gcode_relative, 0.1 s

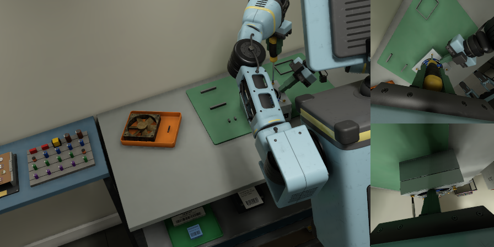R 554 22 113, 2 81 -59, -100 2 0, 0. L 611 35 268, 0 -1 -100, -85 -52 0, 31. Base. Camera -572 575 1235, 69 -10 -71, -26 -96 -13

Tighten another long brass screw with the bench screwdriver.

T2 G91 G1 X0.5 Y1.3 Z0.5 A-0.1 B-0.2 C11.6 S0.0
